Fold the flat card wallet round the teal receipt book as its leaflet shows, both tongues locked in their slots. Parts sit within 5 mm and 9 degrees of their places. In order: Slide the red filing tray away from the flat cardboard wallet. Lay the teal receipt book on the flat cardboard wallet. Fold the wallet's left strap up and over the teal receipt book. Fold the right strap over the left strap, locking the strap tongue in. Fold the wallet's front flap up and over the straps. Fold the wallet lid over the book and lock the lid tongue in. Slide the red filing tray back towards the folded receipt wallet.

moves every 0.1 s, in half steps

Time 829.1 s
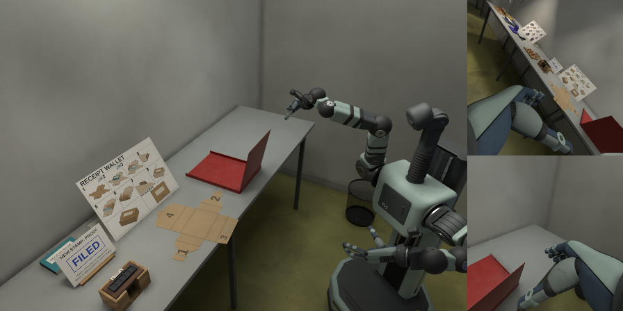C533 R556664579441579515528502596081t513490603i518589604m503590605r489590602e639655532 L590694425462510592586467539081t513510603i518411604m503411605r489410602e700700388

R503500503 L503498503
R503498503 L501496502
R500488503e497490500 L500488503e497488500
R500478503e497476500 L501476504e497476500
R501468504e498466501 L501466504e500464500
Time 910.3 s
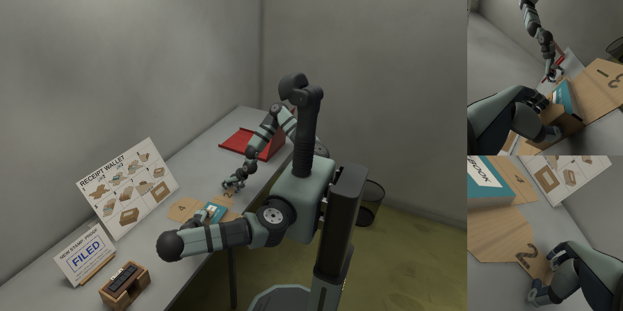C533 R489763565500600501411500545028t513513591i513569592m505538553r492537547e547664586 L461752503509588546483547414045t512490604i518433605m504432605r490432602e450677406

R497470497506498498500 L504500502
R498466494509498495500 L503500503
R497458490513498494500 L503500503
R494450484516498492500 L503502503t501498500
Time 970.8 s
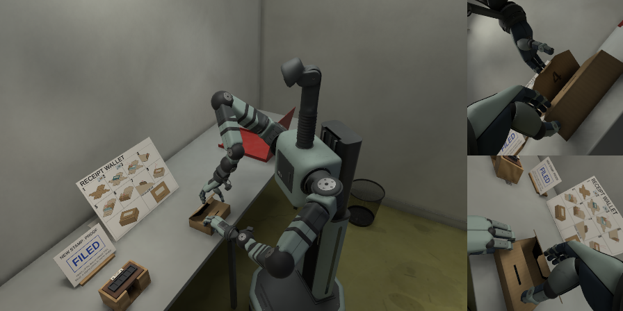C533 R472736515512599499401512507071t512497605i517582606m503581605r489581602e484637559 L468751495445571545555571455028t513480604i518440605m503439605r490440602e527701408

R537546488502484512500i500497500 Lt500501500
R523536494501488510500 L504502499
R514522498499492506500 Lm500503499
R508510501i501497500 Lm500504499
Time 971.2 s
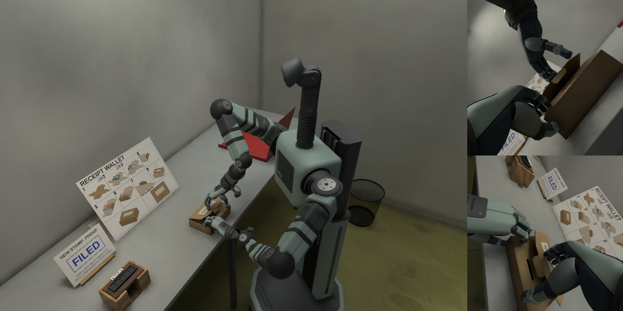C533 R476742514507600500400507499071t512497605i517581605m503581605r489581602e483640547 L468752495445571545555571455029t513481604i518440605m503439605r490440602e528701408

hold
hold
Lm500504500
Ri500499500
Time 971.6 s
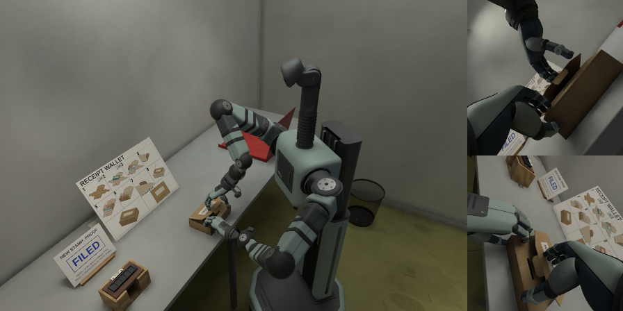C533 R476742514507600500400507499070t512497605i518580605m503581605r489581602e483641547 L468752495445571545555571455029t513481604i518440605m503439605r490440602e528701408

R503502500 Lm500504499
R504506499 L503500500
R504510499 L504500499m501504499
R504512499i500499501 L506500498
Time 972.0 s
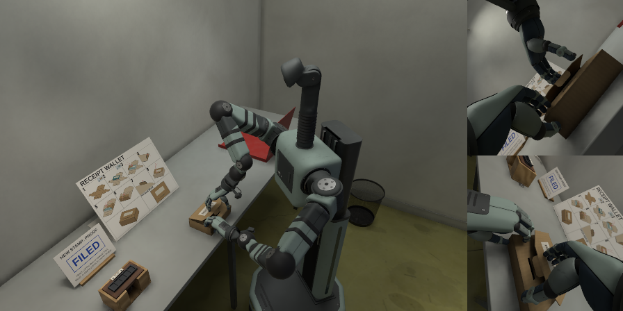C533 R477744514507600500400507500070t512497605i517580605m503581605r489581602e483641546 L469752495445571545555571455029t513481604i518440605m504440605r490440602e528701408

R504510499i501500501
R504508499
L500500503m500503499
R503504500 L498500504
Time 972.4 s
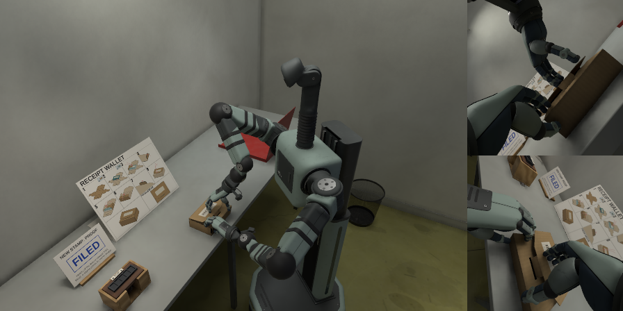C533 R477745513507600500400507500071t512497605i518580606m503581605r489581602e483643544 L469752495445571545555571455028t513481604i518440605m504442605r490440602e528701407

L495500504m499502500
L495500504
R503504500 L495500504
Ri500500499 L494500505m500500501
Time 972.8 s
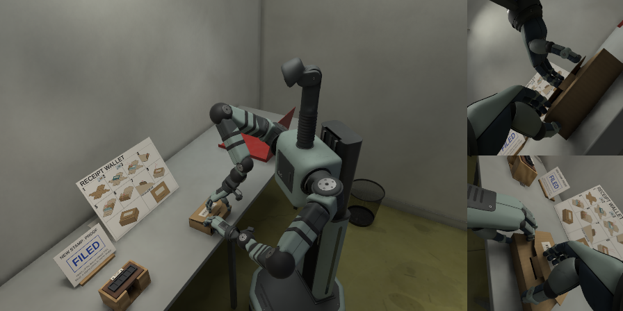C533 R477746513506600500400506500071t512497605i518581606m503581605r489581602e483643544 L468751495445571545555571455028t513482605i518440605m503443605r490440602e527701408

R503506500 L494500505t500499500
L494500505501500502500m500499501
R503508503m501499501 Lm500499500
Ri500500501 L495502504501500504500t499497500m500499500
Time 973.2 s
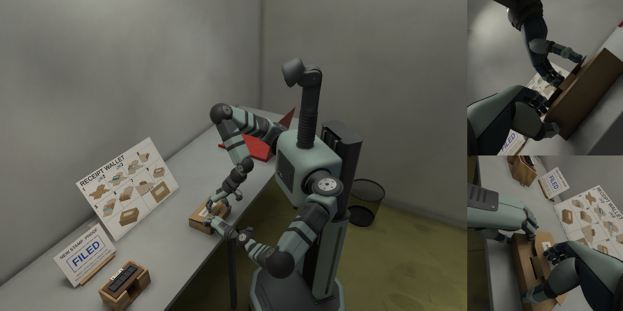C533 R477746513505600500400505500071t512497605i518581605m503582605r489581602e483643543 L468751495445570545554571455030t513483605i518440605m503442605r490440602e527701408

R504510502 Lm500499500
R503510500 Lt499497500m500499500
R503506500m501498500 L500498503501500502500
R504504502 Lt499497499
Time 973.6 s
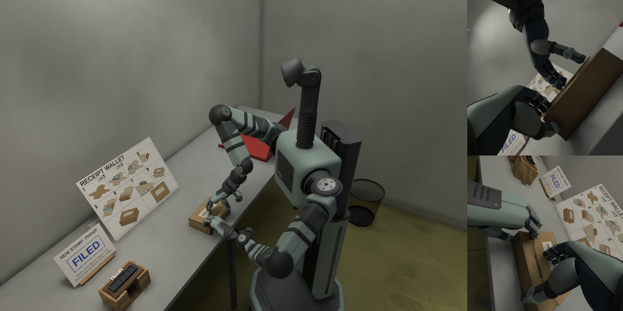C533 R477747513506600500400506500071t512497605i518581606m504581605r489581602e482644542 L467752496444569545553572456029t512482605i518440605m503440606r490440602e527702409

R504506502
R503508500
R503508500m500498501 Lt500498500
hold
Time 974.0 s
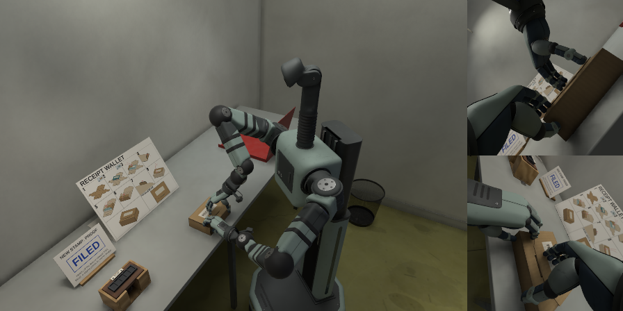C533 R477748513506600500400506500071t512497605i518581606m503581605r489581602e482645542 L467752496444569546553572456029t512481604i518440605m503440606r490440602e527702409

hold
R504500502
R503492503
R500486503e497496521 Lt501497500
R500486503 Lt500499500
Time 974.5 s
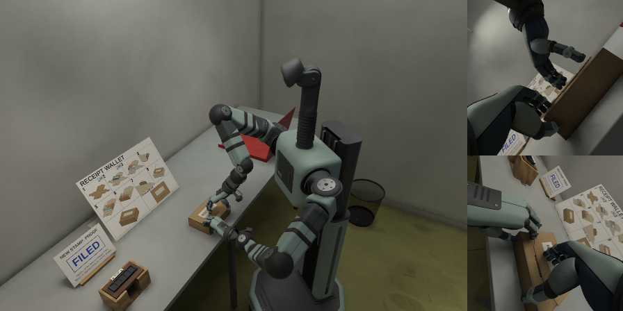C533 R477746513506600500400506500070t512497605i518581606m504580606r489581602e482644543 L467752496444569546553572456028t512480605i518440605m503440606r490440602e527702409

Rm500501500
Lt500501500
R501498502
hold
hold
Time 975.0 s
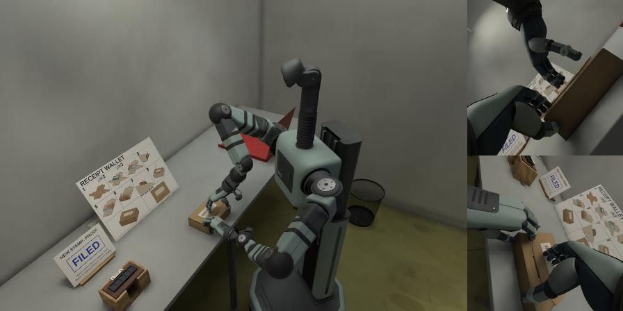C533 R477746514507600500400507499071t512497605i518581606m504581606r489581602e482643545 L467752496444569546553572456028t512481605i518440605m503440606r490440602e527702409

hold
L503500503
hold
L503500503
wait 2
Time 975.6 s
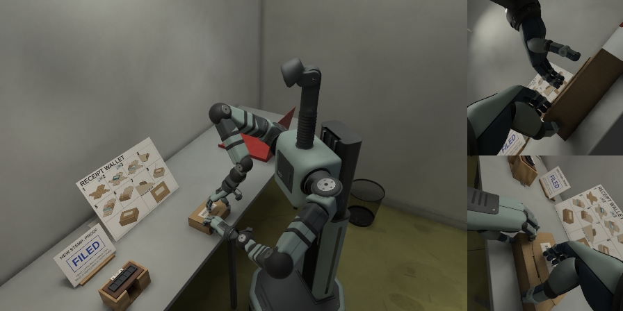C533 R477745514507600500400507499071t512497605i518581606m504581606r489581602e482643545 L467752496444569546553572456029t512481605i518440605m503440606r490440602e527702409

R483480514 L511478491499502498500t500502500i500499500m500499500r500499500
R463462528501502504500 L518454477497504497500t500505500i500495500m500495500r500495500
R452462543501506510500 L513440463492512494500t500508500i500492500m500492500r500492500
R449474551501510517500e505482535 L509438451488522489500t500510500i500490500m500490500r500490500
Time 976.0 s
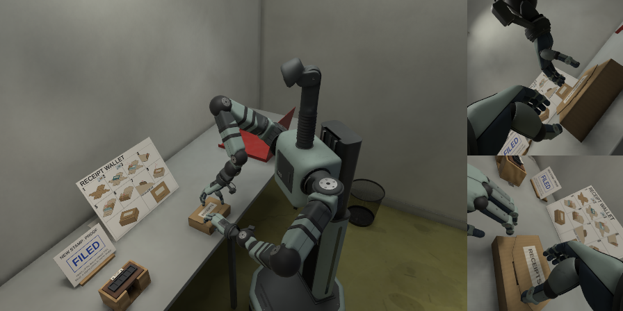C533 R469739520502600500400502502071t512497605i518581606m504581606r489581602e483639554 L470743490449572546552569450041t512487605i518434605m503434606r490433602e530693403

R445486556501512523500e511484509 L502440443487526485500t500511500i500490500m500490500r500489500
R444490557502514527500e504494502 L499442443486526483500t500512500i500489500m500489500r500489500
R447492555502514524500e500502497 L495450444484524484500t500512500i500489500m500489500r500489500
R454494551502512522500e506496485 L493460451484520487500t501511500i500489500m500489500r500490500
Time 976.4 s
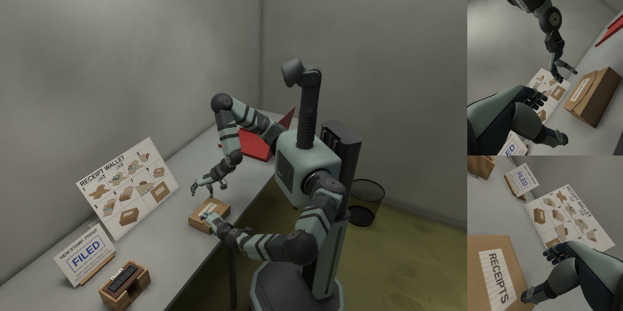C533 R456737531485599502402485512071t512497605i518581606m504581606r489581602e484637555 L470732478466582546548557434070t512502605i518419606m503420606r490419603e539672398

R469496534500508516500e506496482 L493474467488512492500t501510499i500490499m500489500r500492500
R484496518501504510500 L496486483493506495500t500507498r500493500
L499494496497504497500t500504499m500496499r500495500
R501500504
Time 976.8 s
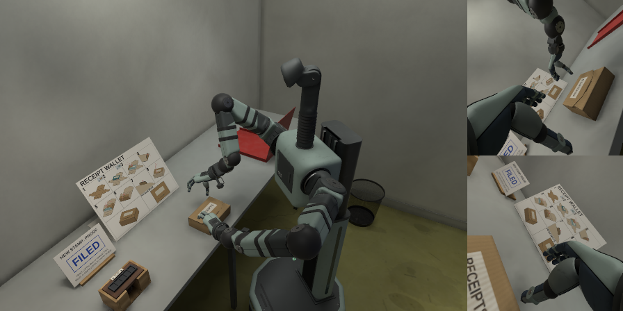C533 R453737535479598503403479514071t512497605i518581606m504581606r489581602e485637553 L469729475471585544547553429081t513510603i518412604m503411605r490410603e541667398

L501498502
hold
R501498502
R501490502e500494503 L503490503e499498498
R501476502e498480501 L501476502e499484498
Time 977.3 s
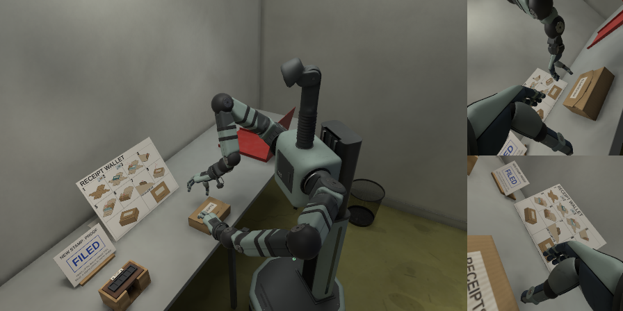C533 R453736535479598503403479515071t512497605i518581606m504581606r489581602e485636553 L469729475471585544547553429081t513511603i518412604m503411605r490410603e541666398

R503462500e497466500 L501462502e497466500
R503452500e500456503 L501452502e498456501
R503444500e505448509 L503444503e501452502
R503448503e504452507 L501448502e501454502
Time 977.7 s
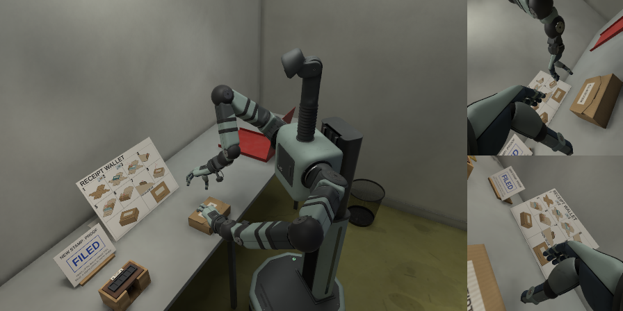C533 R453726535479598503403479515071t512497605i518581606m504581606r489581602e485627554 L469719475471585544547553429081t513511603i518412604m503411605r490410603e541657398

R503456503e498460501 L501456502e498458501
R501458502e497462500 L501458502e496458501
R500458500e497460500 L501458502e498458501
R501458502e498460501 L501456502e498458501
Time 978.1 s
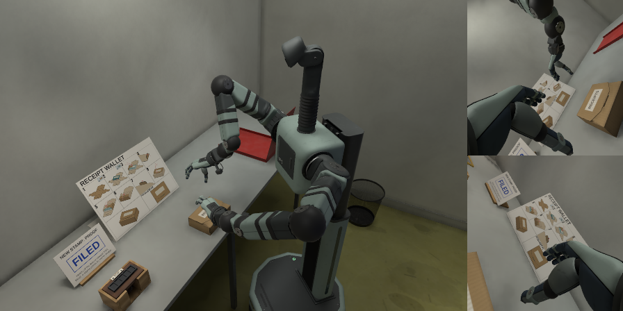C533 R453717535479598503403479515071t512497605i518581606m504581606r489581602e486617554 L469709475471585544547553429081t513511603i518411604m503411605r490410603e541648398

R504458502e498462501 L504458502e498460501
R504462502e496466498 L504462502e496464501
R501474502e491474492 L501474502e493470501
Re492490494
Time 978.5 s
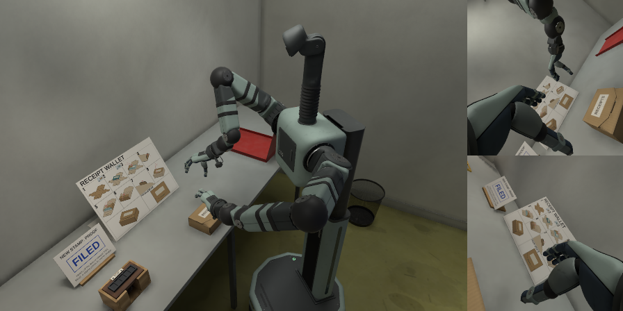C533 R453710535479598503403479514071t512497605i518581606m504581606r489581602e485610553 L469702475471585544547553429081t513511603i518411604m503411605r490410603e541640398

hold
hold
hold
hold
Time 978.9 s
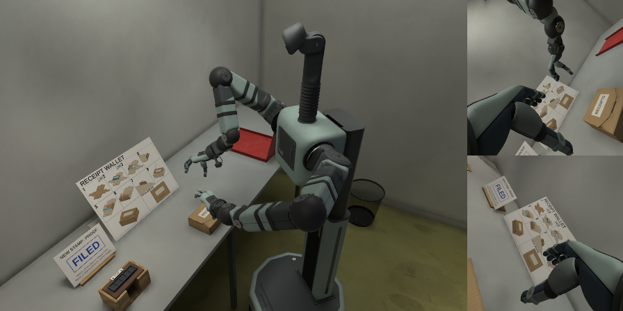C533 R453710535479598503403479514071t512497605i518581606m504581606r489581602e485609553 L469702475471585544547553429081t513510603i518411604m503411605r490410603e541640398

R507506533500516500500t500501500m500499500r500497500
R511516563500532500500t500505500i500496500m500495500r500494500e497508481
R513522578499538498500t500508500i500492500m500492500r500491500e499508474 L501498502
R513522578499536498500t500510500i500490500m500490500r500490500e496512485
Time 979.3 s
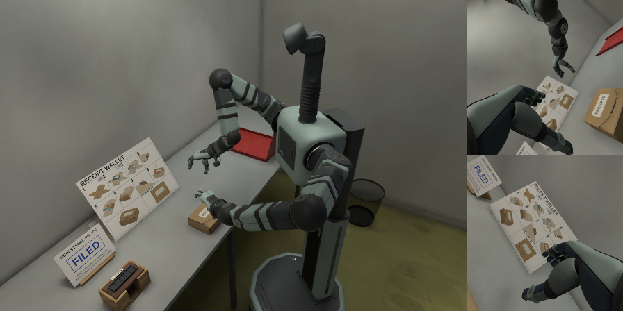C533 R454713546480598507408479532062t512502605i518577606m504576606r489575602e485610550 L469702475471585544547553429081t513511603i518411604m503411605r490410603e541640398

R514522579500536500500t500510500i500490500m500489500r500489500e486520502
R514522579500538500500t500509500i500491500m500495500r500495500e481524511
R514520579500538500500t500503500i500497500m500495500r500496500e480522517
R514520577500538500500t500503500i500497500e480522522
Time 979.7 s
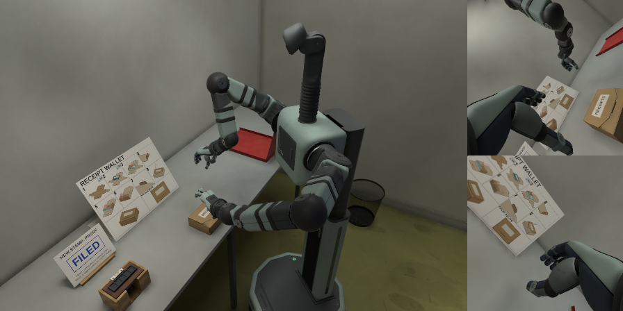C533 R457717562483598511420479556042t512512605i518566606m504567606r489566602e481615551 L469702475471585544547553429081t513510603i518411604m503411605r490410603e541640398

R519520576500538500500t500501499i500497499m500498499
R522520573502536499500t501506499i500494499m500497499
R526522572502536499500t500501500i500499500m500499500
R528522571501536502500
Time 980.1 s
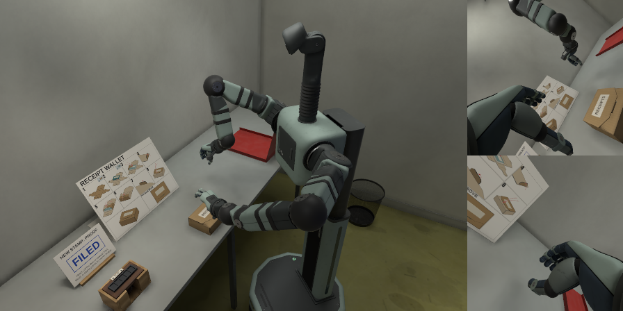C533 R461722578487598516438479576034t513516604i518562605m504563605r489565602e477619557 L469702475471585544547553429081t513510603i518411604m503411605r490410603e541640398

R532520570501538502500i500502500m500501500
R536520569503538500500
R541520568503536500500
R542520566503536500500
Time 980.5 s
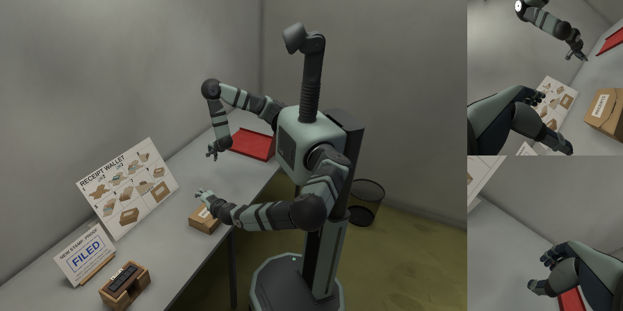C533 R469726593491597521461477589037t513514605i518564605m504564605r489565602e474625563 L469702475471585544547553429081t513511603i518411604m503411605r490410603e541640398

R544520565502538499500e492524546
R544520565503538500500e492524553
R545522566501536502500e495526551
R548522567501536502500e498524551
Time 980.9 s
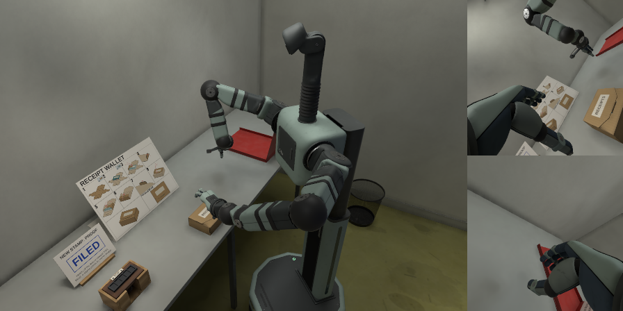C533 R478731607497597524487476596037t513514605i518564605m504564605r489565602e473630573 L469702475471585544547553429081t513510603i518411604m503411605r490410603e541640398

R551524567503536500500
R555526569503536500500
R556526570503536500500
R559528571502536499500
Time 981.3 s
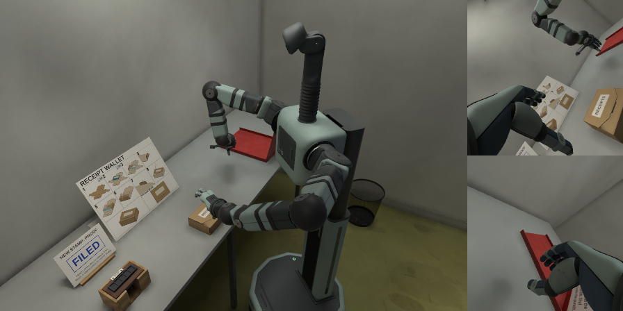C533 R489736621503597526513474596037t513514605i518564605m504564605r489565602e474636585 L469702475471585544547553429081t513511603i518411604m503411605r490410603e541640398

R559528568502532499500
R558530566500530500500
R557530562500528500500
R558528561502528499500e526528559
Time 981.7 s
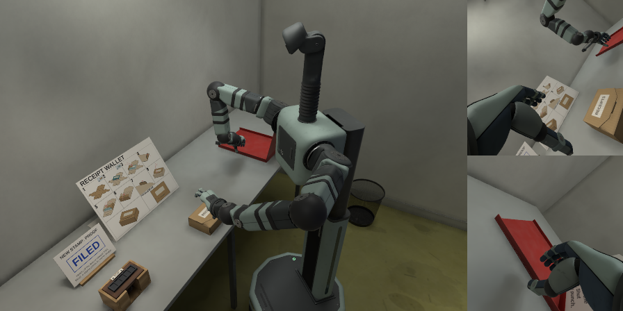C533 R501743635510596524535474590037t513514605i518564605m504564605r489565602e478641598 L469702475471585544547553429081t513510603i518411604m503411605r490410603e541640398

R555526556503526500500
R548522551501522502500
R532514536500516500500
R517506517500508500500
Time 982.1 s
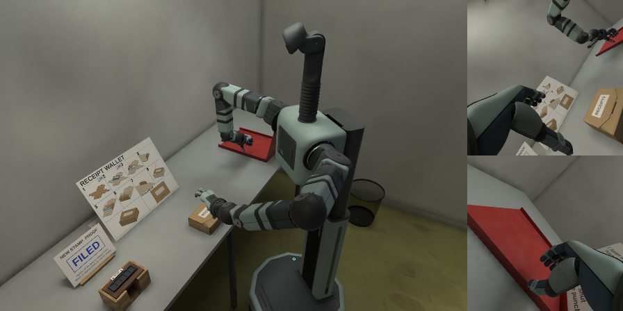C533 R511748646514596523549473583037t513514605i518564605m504564605r489565602e483646608 L469702475471585544547553429081t513510603i518411604m503411605r490410603e541640398

R508502504
R504500499
hold
hold
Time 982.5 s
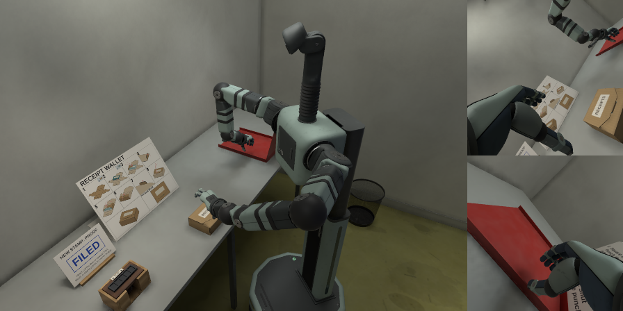C533 R512748646514596523550473582037t513514605i518564605m504564605r489565602e483646608 L469702475471585544547553429081t513511603i518411604m503411605r490410603e541640398

R500518497500504500500t500502500i500499500m500498500r500498500
R498536494500506500500t500506500i500495500m500495500r500495500
R496540493500506500500
R498534494i500499500m500499500
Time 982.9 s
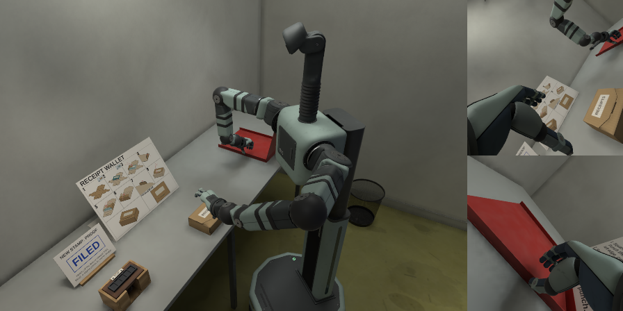C533 R511755646515596523552473581029t513518605i518560605m504560605r490561602e482652607 L469702475471585544547553429081t513510603i518411604m503411605r490410603e541640398

R500528497t501509498i500496499m500498499
R502522499t500502499i500499500m500499500
R500514497t500506499i500496500m500497500
R502506499t499496501i500501501m500500501
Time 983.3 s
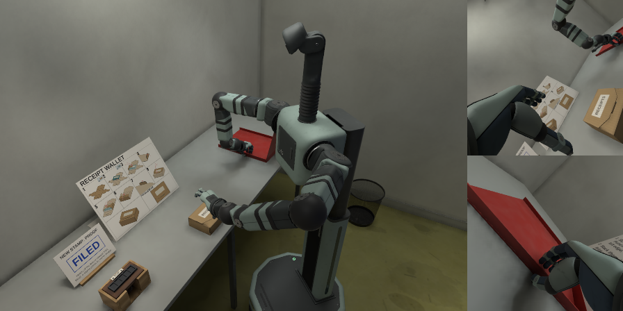C533 R511760645515596523553473580022t513524604i518558605m504559605r490560602e481658606 L469702475471585544547553429081t513511603i518411604m503411605r490410603e541640398

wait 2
R502500499t500495501
Rt500495501
Rt500498501i500497500m500498500r500499500
R499500496t500503501i500494500m500494500r500495500
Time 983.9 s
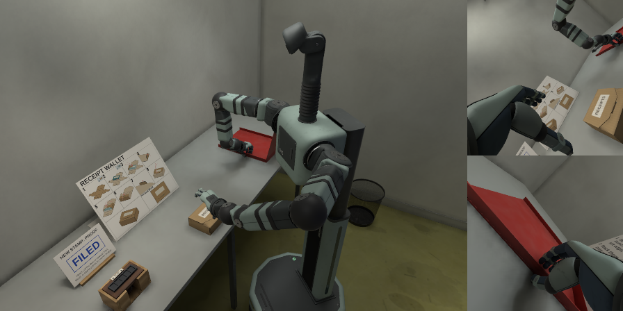C533 R511760645515596523553473580023t513523604i518558606m504559606r490559602e481658606 L469702475471585544547553429081t513510603i518411604m503411605r490410603e541640398

R496500493i500494500
R498500494t500504500i500494500m500494500r500495500
Rt500504500i500494500m500494500r500495500
Rt500504500i500493500m500494500r500495500
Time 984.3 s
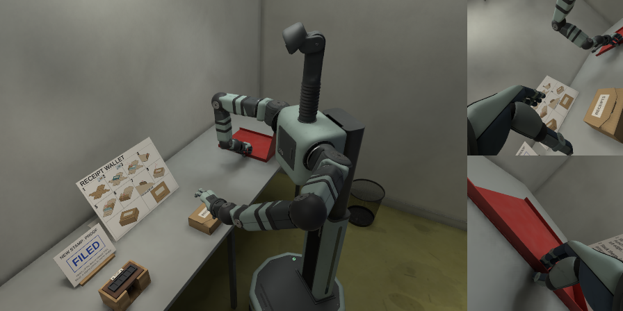C533 R510760644515596523553473581010t513528605i518551606m504551606r490553602e481658605 L469702475471585544547553429081t513511603i518411604m503411605r490410603e541640398

R500500497t500504500m500494500r500495500
R493500485t500505500i500499499m500499499r500495500
R484500469t500505500r500497500
R473500452t500505500r500500499
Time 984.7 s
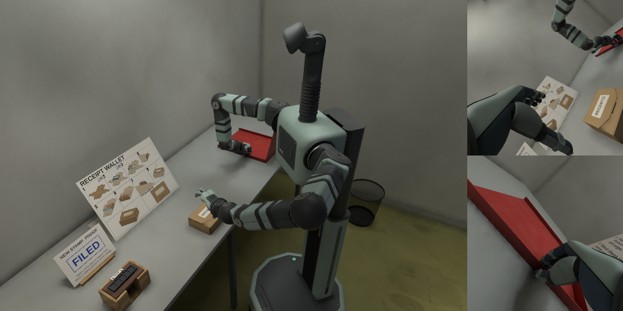C533 R509760642515596523553473580003t513534605i518549606m504549606r489549603e480658603 L469701475471585544547552429081t513510603i518411604m503411605r490410603e541640398

R467498444t500503499i499493499m500496499r500498499
R462498436t501508496i499490497m500494498
R461498431t501513493i499487495m500492497
R459498430500498500500t502515493i499489496r501497499
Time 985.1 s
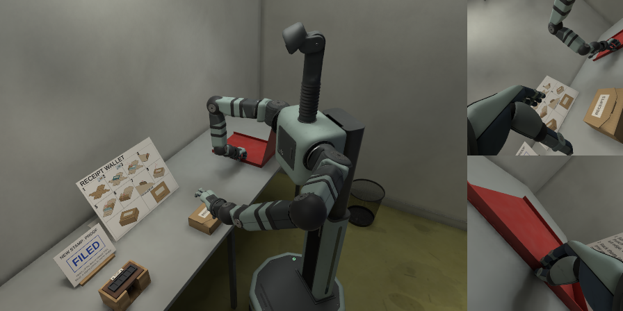C533 R501760629515596523552473581000t513535604i517546605m504547605r489549602e475658595 L469702475471585544547553429081t513510603i518411604m503411605r490410603e541640398

R461498431m500495498
R461498431
R461498431500498500500
R459498432
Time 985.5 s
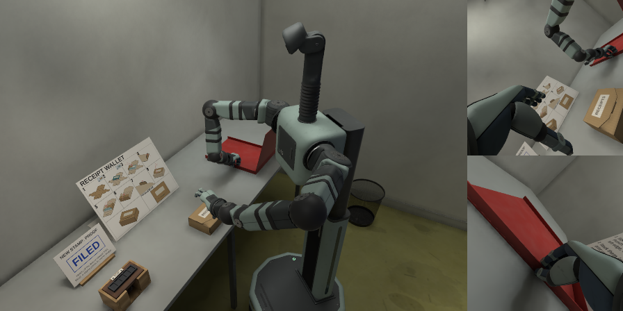C533 R492760615515596523551472581000t513536604i517546606m503547605r490548602e471658584 L469702475471585544547553429081t513511603i518411604m503411605r490410603e541640398

R460498434
R462498433498498501500
R461496431
R459496432501498502500
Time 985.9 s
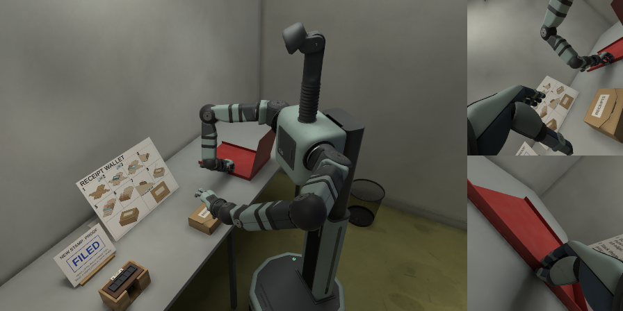C533 R484760601514596523550473582000t513536604i517546606m503547605r490548602e469658573 L469702475471585544547553429081t513511603i518411604m503411605r490410603e541640398

R460498434
R462498433500498500500
R462496433
R464496439e503506435
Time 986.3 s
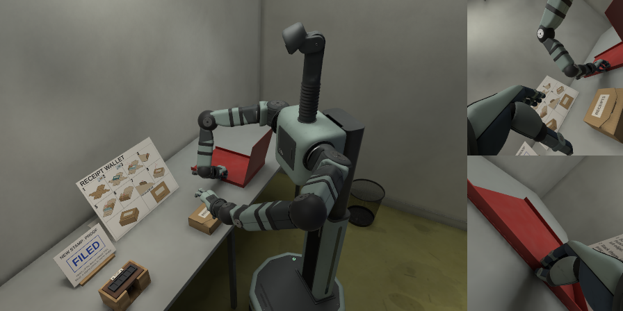C533 R475760586514596523549473583000t513536604i517546606m503547605r490548602e468660561 L469702475471585544547553429081t513510603i518411604m503411605r490410603e541640398

R469496448e506504438
R475496458e505508456
R484498472e505508472
R493498485
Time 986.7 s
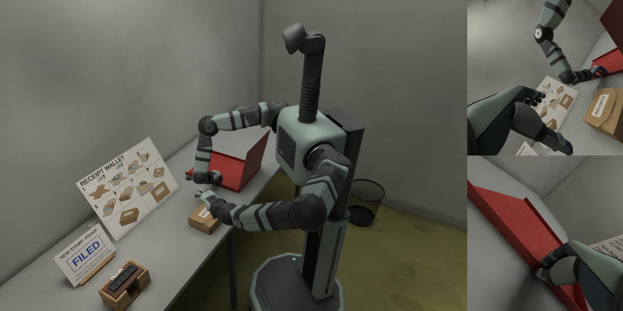C533 R469760577514596524549473583000t513536604i517546606m503547605r490548602e469661552 L469702475471585544547553429081t513511603i518411604m503411605r490410603e541640398

R498498494
Rt501514494m500495497r500499500
hold
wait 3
R503494500
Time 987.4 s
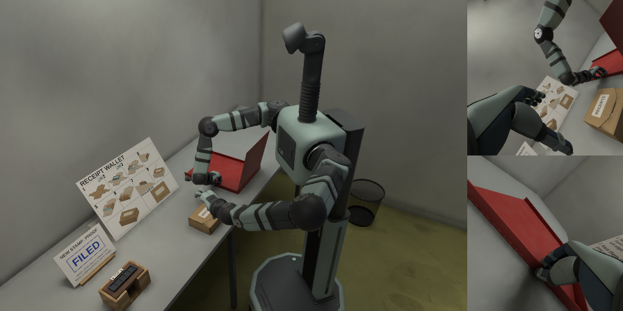C533 R469760576514596523549473583000t513536604i517546606m503547605r490548602e470661551 L469702475471585544547553429081t513510603i518411604m503411605r490410603e541640398

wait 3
Rt501507497i500494498m501497499
Rt500499500i500499500m500499500r500499500
Ri500501500m500501500r500501500
hold
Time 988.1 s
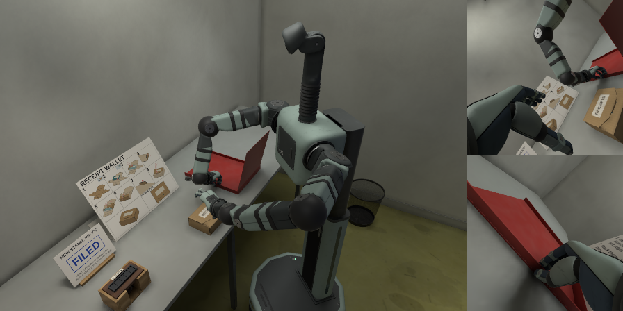C533 R469760576514596524549473583001t512533604i517547606m503548605r490548602e469661551 L469702475471585544547553429081t513511603i518411604m503411605r490410603e541640398

Rt500500499i500501500m500501500r500502500
Rt500499500i500501500m500502500r500502500
Rt500495500i500505500m500505500r500505500
Rt500491500i500508499m500508499r500508500
Rt500488501i500510500m500510500r500509500
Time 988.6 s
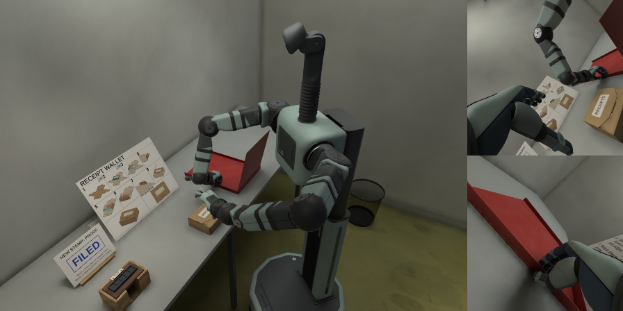C533 R469760576514596524549473583014t512527604i517553605m503554605r490556602e469661551 L469702475471585544547553429081t513511603i518411604m503411605r490410603e541640398

Rt500487500i500511499m500511500r500510500
Rt500488501i501511500m500511501r500511500
R501500502t500488500i501511500m501511500r500512500
Rt500488500i500511500m501511500r500511500
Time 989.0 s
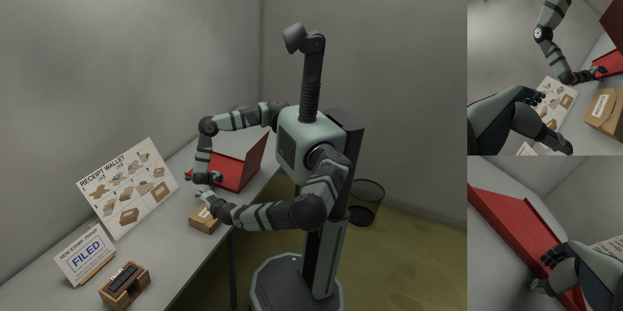C533 R469759576514596524549472583040t512515604i518567606m503568605r490570603e469661551 L469702475471585544547553429081t513511603i518411604m503411605r490410603e541640398

Rt500483500i500511500m500511500r500511500
Rt501479499i500511500m500511500r500511500
Rt501475498i500511500m500511500r500511500
Rt501472494i500510499m500511499r500509499
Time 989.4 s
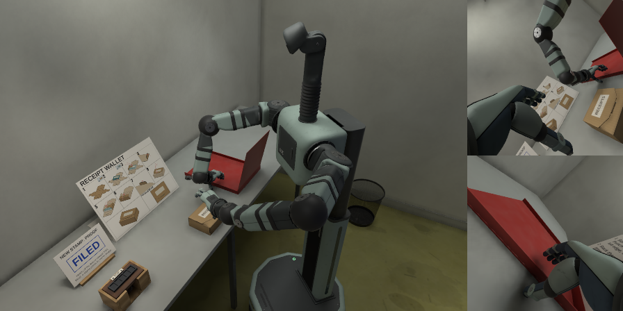C533 R469758577514596524549473582069t513501606i518582606m503583606r490584603e469660551 L469702475471585544547553429081t513510603i518411604m503411605r490410603e541640398

Rt501472491i500508499m500509500r500508499
Rt501479491i500505499
Rr500503500
Rt501497498
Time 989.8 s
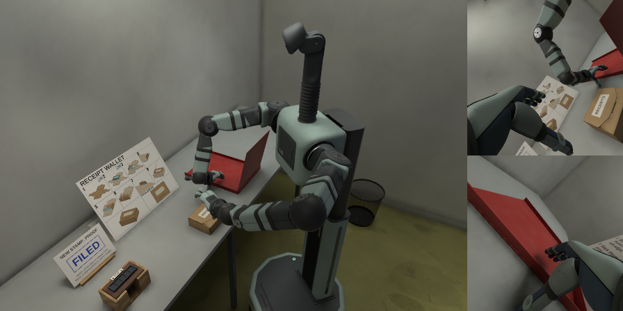C533 R469759576514596523549473583081t514476597i518589604m503590606r490590602e469660551 L469702475471585544547553429081t513510603i518411604m503411605r490410603e541640398

Rt501501501
R503486500t501505503
R502462499t501507504
R499440493502496499500t500509504e501444486
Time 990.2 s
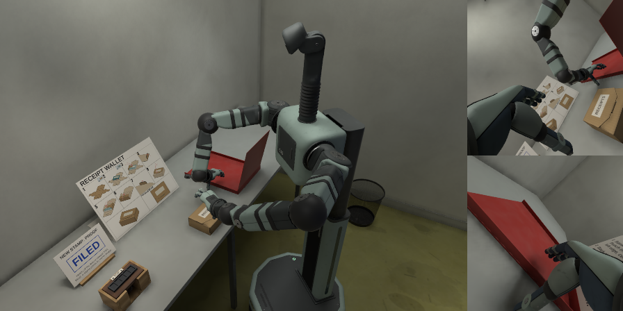C533 R469754576514596523549473583081t515482600i518589604m503590606r490590602e469657551 L469702475471585544547553429081t513511603i518411604m503411605r490410603e541640398

R497428484502488499500t498508504e507432474
R494420474502480499500
R492416465503474500500e521428454
R491420461504472499500e531430443
